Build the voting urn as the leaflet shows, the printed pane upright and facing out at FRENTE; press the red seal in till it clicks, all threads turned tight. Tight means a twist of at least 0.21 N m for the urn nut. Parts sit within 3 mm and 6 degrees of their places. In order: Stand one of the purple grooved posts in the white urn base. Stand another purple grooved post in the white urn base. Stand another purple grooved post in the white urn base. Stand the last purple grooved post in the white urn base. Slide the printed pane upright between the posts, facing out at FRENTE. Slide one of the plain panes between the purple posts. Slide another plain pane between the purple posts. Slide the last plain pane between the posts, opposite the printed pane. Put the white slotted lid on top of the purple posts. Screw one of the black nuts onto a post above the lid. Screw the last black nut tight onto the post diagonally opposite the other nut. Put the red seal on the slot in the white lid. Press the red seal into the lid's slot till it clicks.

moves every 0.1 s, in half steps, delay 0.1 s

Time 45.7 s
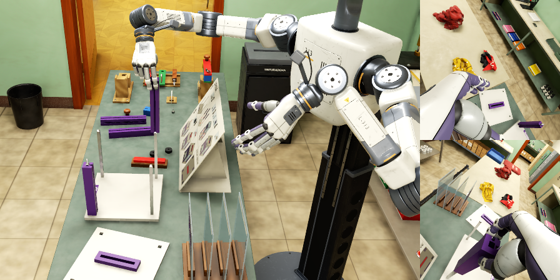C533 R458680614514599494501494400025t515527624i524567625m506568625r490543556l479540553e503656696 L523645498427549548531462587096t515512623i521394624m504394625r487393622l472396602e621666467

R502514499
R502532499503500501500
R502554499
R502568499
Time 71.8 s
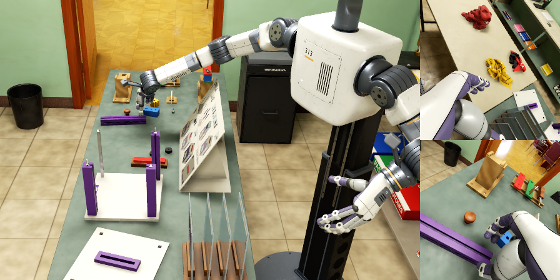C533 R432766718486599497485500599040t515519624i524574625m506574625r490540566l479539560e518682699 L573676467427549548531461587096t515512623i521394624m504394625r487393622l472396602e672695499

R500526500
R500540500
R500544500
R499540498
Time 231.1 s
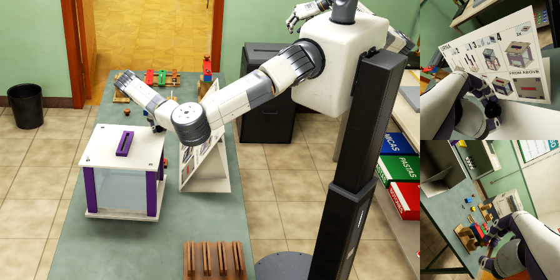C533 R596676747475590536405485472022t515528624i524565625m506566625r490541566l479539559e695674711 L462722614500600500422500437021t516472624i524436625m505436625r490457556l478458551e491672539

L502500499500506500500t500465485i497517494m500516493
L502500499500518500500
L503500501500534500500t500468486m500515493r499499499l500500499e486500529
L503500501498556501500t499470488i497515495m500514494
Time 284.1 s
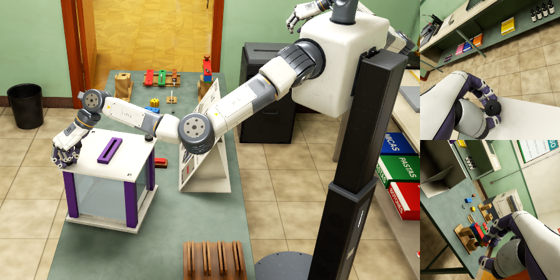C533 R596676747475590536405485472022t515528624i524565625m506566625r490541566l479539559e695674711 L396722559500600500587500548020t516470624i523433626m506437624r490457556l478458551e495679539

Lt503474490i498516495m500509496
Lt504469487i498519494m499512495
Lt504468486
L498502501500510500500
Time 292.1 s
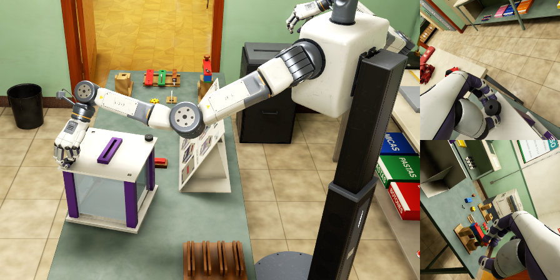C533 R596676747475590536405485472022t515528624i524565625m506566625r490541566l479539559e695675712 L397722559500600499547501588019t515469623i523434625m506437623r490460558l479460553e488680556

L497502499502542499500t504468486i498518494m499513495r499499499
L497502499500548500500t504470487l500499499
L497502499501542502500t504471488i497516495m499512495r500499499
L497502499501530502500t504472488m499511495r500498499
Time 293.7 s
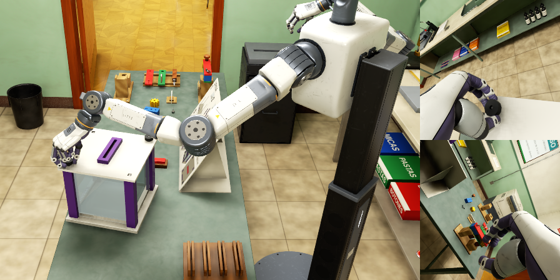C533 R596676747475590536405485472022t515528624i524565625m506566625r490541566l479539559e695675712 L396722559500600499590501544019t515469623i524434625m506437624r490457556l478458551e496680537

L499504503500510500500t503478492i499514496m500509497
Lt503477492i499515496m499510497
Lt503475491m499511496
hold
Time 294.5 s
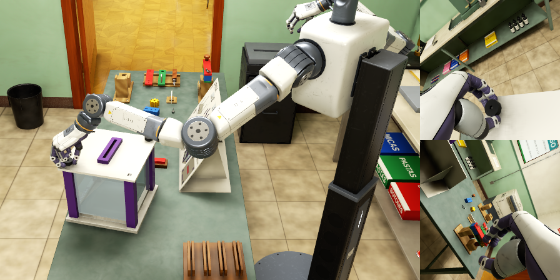C533 R596676747475590536405485472022t515528624i524565625m506566625r490541566l479539559e695675712 L396722559499600500597501525019t515470624i524434625m505437624r490457556l478458551e498680534

L499504503502546499500t503477492i498514496
L501504504500540500500t503478492i498513496m500509496
L501504504500530500500t503481494i498512497m500508497
Lt503480493i498513496
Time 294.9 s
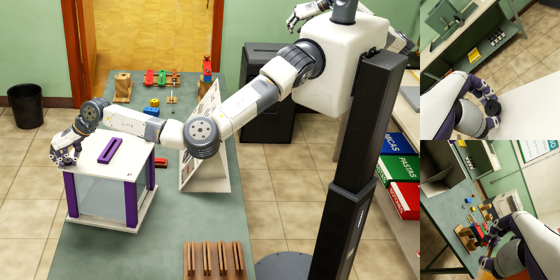C533 R596676747475590536405485472022t515528624i524565625m506566625r490541566l479539559e695674711 L396722558499600500600501498020t514470624i524434625m505437624r490457556l478458551e499677531

Lt503478492i498514496m500510496
hold
Lt503477492
hold
L502504503501510497500
L502504503501522497500
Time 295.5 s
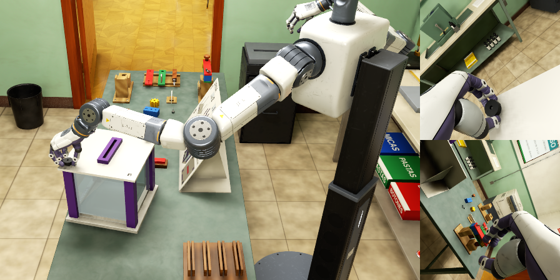C533 R596676747475590536405485472022t515528624i524565625m506566625r490541566l479539559e695674711 L396722558499600500600501494020t514470624i524434626m505437624r490457556l478458551e499677530

L501504504499536498500
L503504505500546500500
L503504505500546500500
L503504505502538499500
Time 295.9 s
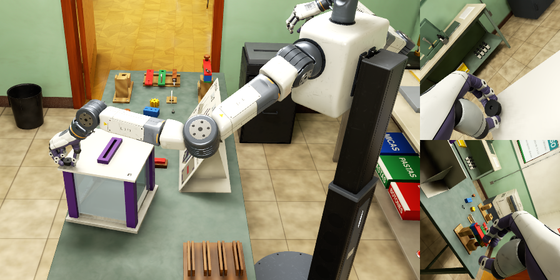C533 R596676747475590536405485472022t515528624i524565625m506566625r490541566l479539559e695674712 L396722558499600500596501473020t514470624i524434626m505437624r490457556l478458551e499676530

L503504505501522497500
L503504505501510497500
hold
hold
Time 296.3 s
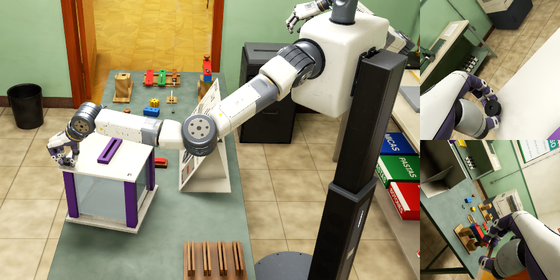C533 R596676747475590536405485472022t515528624i524565625m506566625r490541566l479539559e695674712 L396722558499600500590501457020t514470624i524434626m505437624r490457556l478458551e497675531

L503504505499512498500
L503504505499526498500
L503504505501540497500
L503504505501548497500
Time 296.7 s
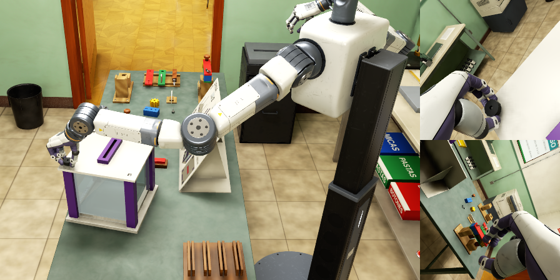C533 R596676747475590536405485472022t515528624i524565625m506566625r490541566l479539559e695674712 L396722558499600500587501450020t514470624i524434626m505437624r490457556l478458551e497675532

L504504507502544499500t505478492
L506504506500536500500
hold
L506504506499510498500
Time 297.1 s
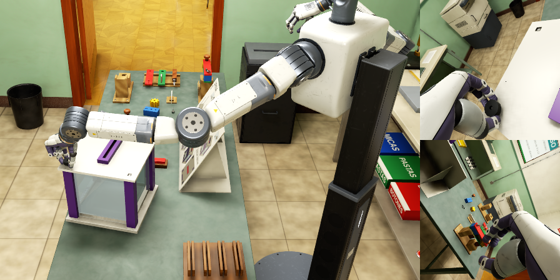C533 R596676747475590536405485472022t515528624i524565625m506566625r490541566l479539559e695674712 L396722558499600500570501429020t515470624i524434626m505437624r490457556l478458551e492673538

hold
L506504506501502497500t504476491i498514495
hold
hold
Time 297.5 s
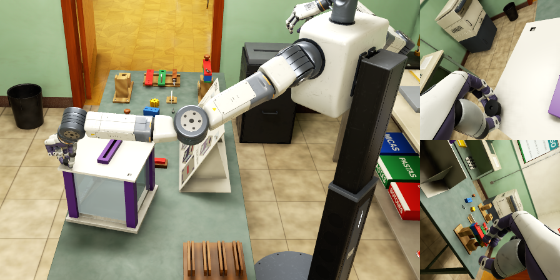C533 R596676747475590536405485472022t515528624i524565625m506566625r490541566l479539559e695674712 L396722558499600500567501426020t515470624i524434626m505437624r490457556l478458551e491673539

Lt504475491i498515495m500511495
Lt502487497i499508498m500506498
Lt501500500i500500501m500501500
Lt500502500i500498500m500498500
Lt500504500i500496500m500496500
L505504504t501508500i500491499m500491500r500501502l500501501
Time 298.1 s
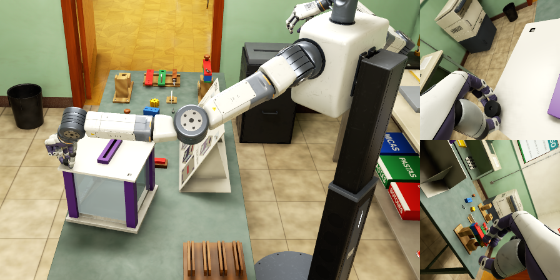C533 R596676747475590536405485472022t515528624i524565625m506566625r490541566l479539559e695674711 L396722559499600500567501426024t514472624i523433626m505435625r490457556l478458551e491673539

Lt502509500i500493500m501490500r500504504l501503503
Lt502509500i500496500m501493500r500501505l501502505
Lt502507500m501498500r500501503
Lt501505500i500501500r500499505l500500502
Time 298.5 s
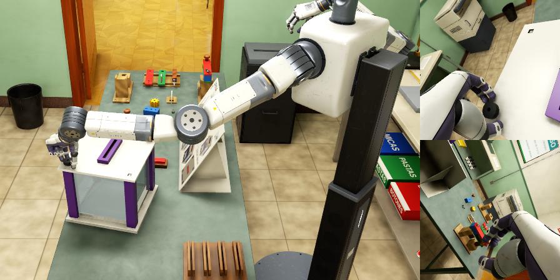C533 R596676747475590536405485472022t515528624i524565625m506566625r490541566l479539559e695674711 L396722559500600500567501426041t515481624i523426625m506425625r490459560l479461554e491673539

Ll500499503
L499502498499492498500t500494500i500503500m500501500r500501504l500500504
L499504498499478498500t500484498i500507499m500505499r500501500l501500501
L499504496497458499500t501474495i499511498m500509498r500500497l501500498
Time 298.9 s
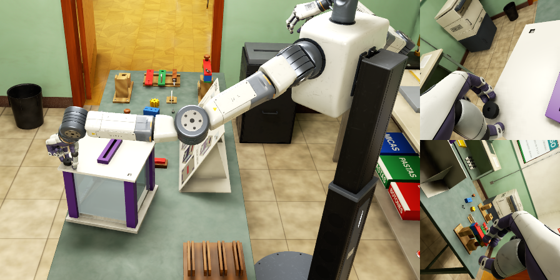C533 R596676747475590536405485472022t515528624i524565625m506566625r490541566l479539559e695674711 L396722559500600500569500428040t516481624i524426625m506426625r490459565l478460558e492673539

L499504496498440501500t499502501i500499500m500499501r500500501l500500501
L500504500500424500500t499510502i500495501l500500502e534516458
L498502501500412500500t499513502i500492501m500494501r500500502l500500502e526520478
L498504501500404500500t499510501i500494501m500496501r500500501l500500501
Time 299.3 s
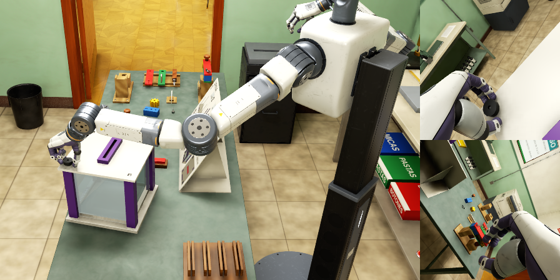C533 R596676747475590536405485472022t515528624i524565625m506566625r490541566l479539559e695674712 L397722559500600500592500461034t515477624i524428625m506428625r490460565l479461559e497676532

L497504499498400501500t500507500r500500501
L497504499500400500500t500504500
L498504501500400500500t502502500i500501500
L498504501499402498500t501498500i500502500
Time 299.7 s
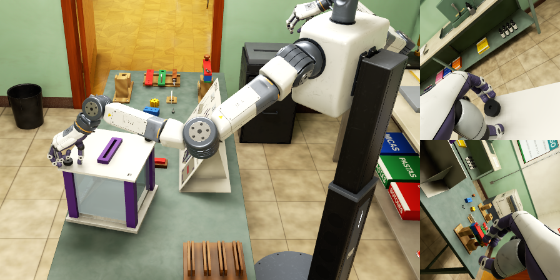C533 R596676747475590536405485472022t515528624i524565625m506566625r490541566l479539559e695674711 L396722559500600501597500524046t514485625i524423626m506425625r490460566l478461559e498679533

L500504500497410499500t501496500
L500504500499426498500t500495499i500503499
L500504500499444498500t500497500m500501500
L500504500499464498500
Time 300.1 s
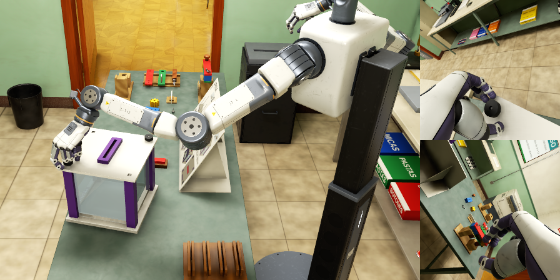C533 R596676747475590535405485472022t515528624i524565625m506566625r490541566l479539559e695674711 L396722559499600500570500571041t515481624i524426625m506425625r490460566l478461559e493682546

L502504499499482498500
hold
L500504500i500499500
Lm499501500
Lt500495500i500504500m500505500
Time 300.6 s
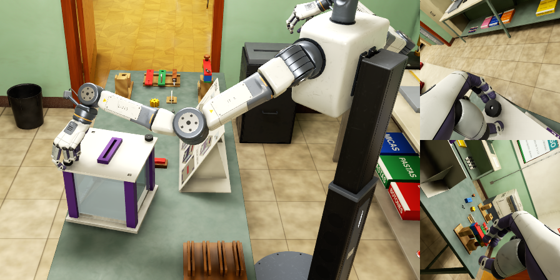C533 R596676747475590536405485472022t515528624i524565625m506566625r490541566l479539559e695674711 L397722559500600500561500579039t515481625i524427625m507426625r490460566l478461559e491681551

Lt500492499i500505500
Lt502475494i499511498m500511497r500500498l501500498
Lt504460484i498519495m499518493r500500497
Lt505459480i497521493m499521491l501500497
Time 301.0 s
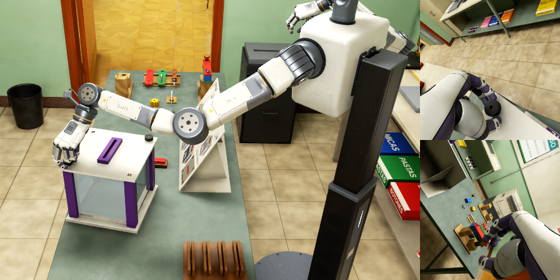C533 R596676747475590536405485472022t515528624i524565625m506566625r490541566l479539559e695674711 L397722559500600500561500579023t515471623i524432624m506434624r490460565l479461559e491681552

Lt506461480i497522493r500500497
Lt506461480i497522492r500500497l501500498
Li497522492m499518492l500500498
Lr500500497l500500498
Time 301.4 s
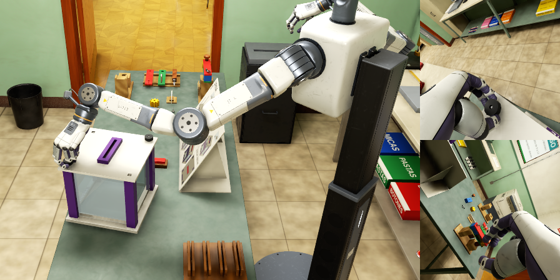C533 R596676747475590536405485472022t515528624i524565625m506566625r490541566l479539559e695674711 L397722559500600500561500579019t515469623i524433625m506436624r490460562l479460556e491682551

hold
Lt506462480m501516492r500499497l500499498
L499502498500510500500t506463481i498521493m501515493l500499498
L499502498500522500500
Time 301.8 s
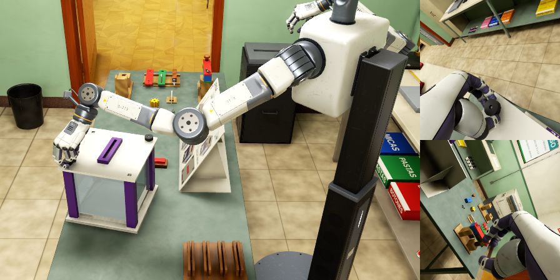C533 R596676747475590536405485472022t515528624i524565625m506566625r490541566l479539559e695674711 L397722559500600500562500579019t515469623i522433624m505436624r490459559l479460553e491682551

L497502499500538500500t505464482r499499498l500499498
L497502499502548499500t503465483m500514494
L497504499502544499500i499521493
L497504499500536500500t502466484m500513494r500498499
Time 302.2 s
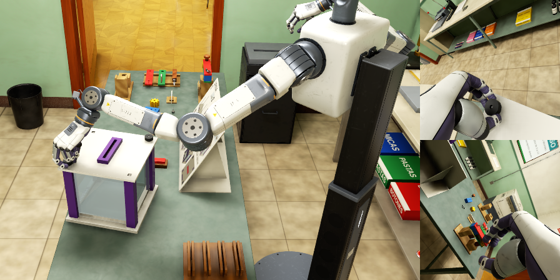C533 R596676747475590536405485472022t515528624i524565625m506566625r490541566l479539559e695674711 L397722559500600500579500561019t517469623i522433625m505437624r490458556l478459551e494682545

L497504502500520500500i499520493
L497502502500510500500t501467485i498519494m500512495
Lt501468486
Lt502469486i497518494
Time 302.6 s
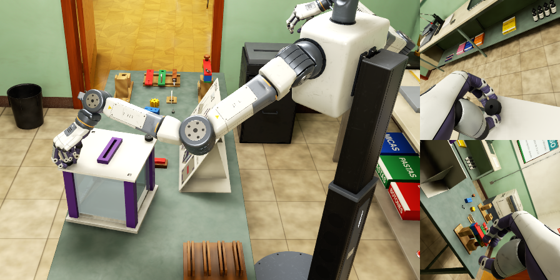C533 R596676747475590536405485472022t515528624i524565625m506566625r490541566l479539559e695674711 L397722559499600500586501550019t515469623i524433625m505436624r490457556l478459551e496682541

Lt503470487i497517494m500512495
L498504501502504499500t503472488i497515495m500511495
L498504501502516499500
L498504501500530500500t504472489
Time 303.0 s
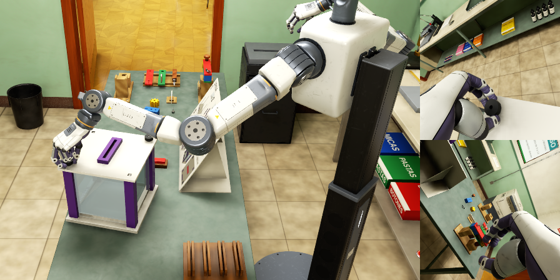C533 R596676747475590536405485472022t515528624i524565625m506566625r490541566l479539559e695674711 L397722559500600500587500549019t514469623i524434625m506436624r490457556l478459551e496682540

L498504501500544500500t504472488i498516495
L499504503500548500500t504470488i498517495
L499504503502542499500
L498504504502528499500t503468486i498518494m500512495
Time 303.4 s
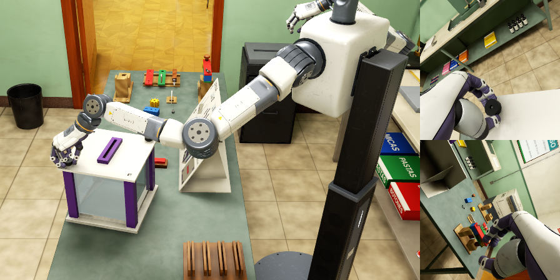C533 R596676747475590536405485472022t515528624i524565625m506566625r490541566l479539559e695674711 L397722558499600500596501527019t515469623i523433625m506436624r490457556l478459551e498681535

Lt503469486
Lt503470487
hold
hold
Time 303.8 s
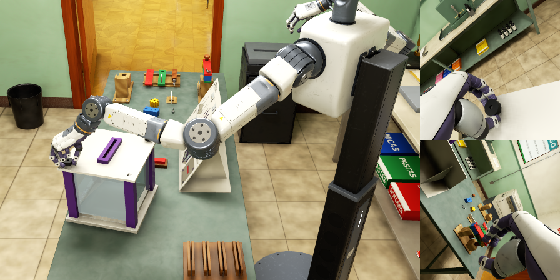C533 R596676747475590536405485472022t515528624i524565625m506566625r490541566l479539559e695674711 L396722558499600500599501515019t515469623i523433625m506436624r490457556l478459551e499680533

L499504503499514498500
L499504503499526498500
L501504504500540500500
L501504504502548499500t503471488i498517494m500511495
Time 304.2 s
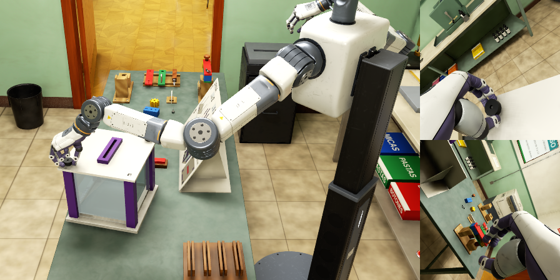C533 R596676747475590536405485472022t515528624i524565625m506566625r490541566l479539559e695674711 L396722558500600499600500507019t515469623i523433625m506436624r490457556l478459551e499679532

L501504504502544499500
L501504504502534499500
L502504506500520500500
hold
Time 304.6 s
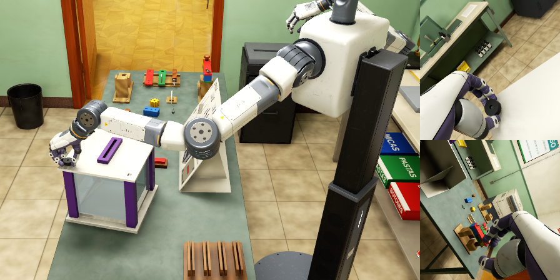C533 R596676747475590536405485472022t515528624i524565625m506566625r490541566l479539559e695674711 L396722558499600500598501478019t515469623i523433625m506436624r490457556l478459551e499678531

hold
Lt504470487m500512495
hold
L502504506501508497500
L502504506501518497500
L502504506502532499500
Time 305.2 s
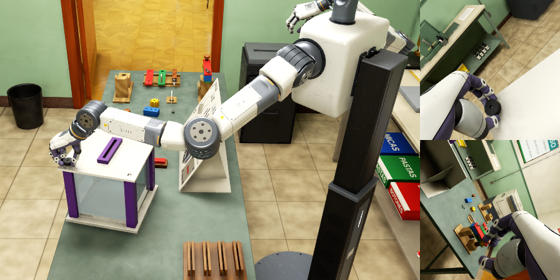C533 R596676747475590536405485472022t515528624i524565625m506566625r490541566l479539559e695674711 L396722558499600500597501475019t514469623i523433625m506436624r490457556l478459551e499678531

L502504506500544500500
L502504506500548500500
L503504508499542498500
L503502508502528499500
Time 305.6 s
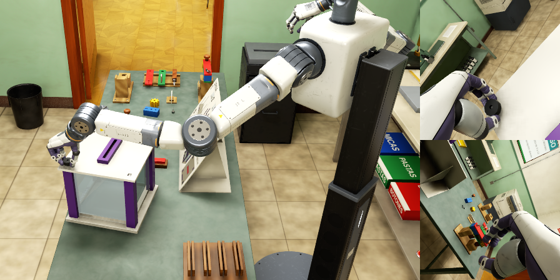C533 R596676747475590536405485472022t515528624i524565625m506566625r490541566l479539559e695674711 L396722558499600500588501452019t514469623i523433625m506436624r490457556l478459551e497677533

hold
hold
hold
Lt504477491i498514496m500510496
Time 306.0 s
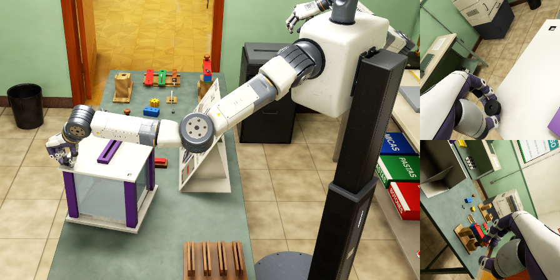C533 R596676747475590536405485472022t515528624i524565625m506566625r490541566l479539559e695674711 L396722558499600500581501442019t514469623i523433625m506436624r490457556l478459551e495676535

Lt501492498i499505499m500503499
Lt500501500i500499500m500499500
Lt500503500i500497500m500497500
Lt500504500i500495500m500495500
L502504503t502510500i500491500m500492500r500502504l500500503
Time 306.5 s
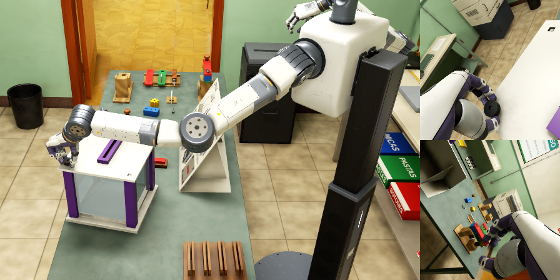C533 R596676747475590536405485472022t515528624i524565625m506566625r490541566l479539559e695674711 L396722559499600500581501442025t513472623i523431625m506433625r490457556l478459551e495676535

Lt503510500i501495500m500492500r500501503l500501503
Lt503510501m500496501r500502507l501502506
Lt502507501i501499501r500501504l500501504
Lt501503501i500498501m500499501r500501506l501501505
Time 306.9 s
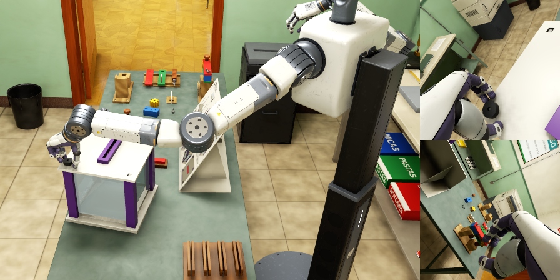C533 R596676747475590536405485472022t515528624i524565625m506566625r490541566l479539559e695674711 L396722559499600501581501442041t515481624i524425625m506426625r490459561l478460556e495676535

L500504500499498498500t500491500i499503500m500502500r500501503
L500504500499486498500t500482497i499507498m500506498r500500499l501500499
L499504498499470498500t501476495i499510498m500509497
L499504498500448500500t501486497m500507498r500500497
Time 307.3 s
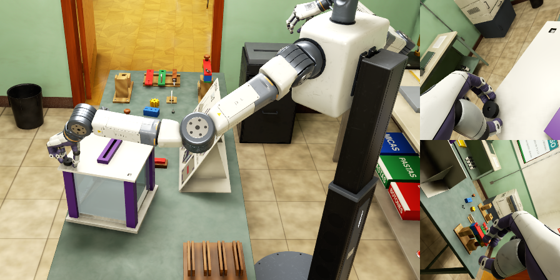C533 R596676747475590536405485472022t515528624i524565625m506566625r490541566l479539559e695674711 L397722559500600500584500446028t516472623i523429624m506429624r490460564l479461558e496676535

L499502498500430500500t500494499i500503500m500503500r500500497l501500498
L499502498500416500500t500498500i500500501m500501501l501499498
L497504499497406499500t500500501i500499501m500501501r500500497l500500498
L497504499497400499500t500502501i500498501m500500501r500499498l500500498
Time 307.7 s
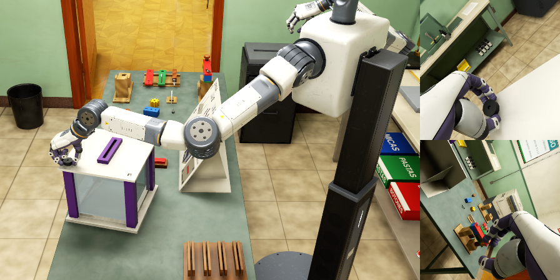C533 R596676747475590536405485472022t515528624i524565625m506566625r490541566l479539559e695674711 L397722559500600501598500482023t515470623i523432624m506431624r490459561l479460555e499678531

L499504498499400498500t500505501i500496501m500498501r500499499l500500499
L499504498500400500500m500498500r500500502l500500502
L499506498499402498500t500504500r500500504l500500503
L500506500499410498500t500507500i500496500m500496500r500501506l500501505
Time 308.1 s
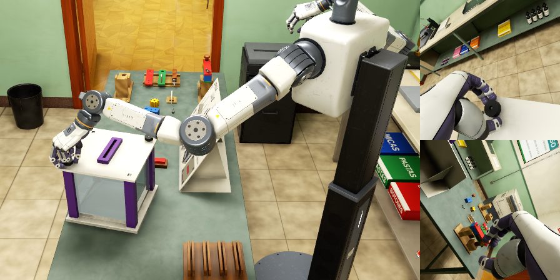C533 R596676747475590536405485472022t515528624i524565625m506566625r490541566l479539559e695674711 L396722559499600501585500553030t515474624i524429625m506429625r490459560l479460555e496681539

L501504502499420498500t500507500i500496500l500501504
L501504502499438498500t500504500i500495500
L501504502499454498500t500502500r500500501
hold
